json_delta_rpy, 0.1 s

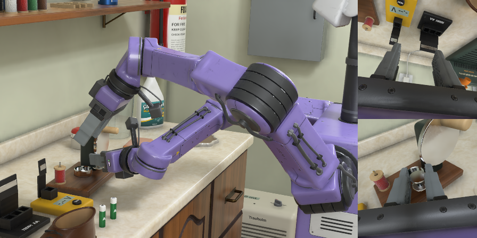R 656 75 80, 89 -40 -23, -41 -91 0, 27. L 560 292 211, 55 7 -83, -13 99 0, 55. Camera -72 1346 561, 36 -90 -25, -92 -38 4

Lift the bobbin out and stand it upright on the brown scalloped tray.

{"right": {"position": {"x": -6.4, "y": -22.0, "z": -0.4}, "rotation": {"roll": 0.2, "pitch": 0.2, "yaw": 0.3}, "grip": 0.25}}
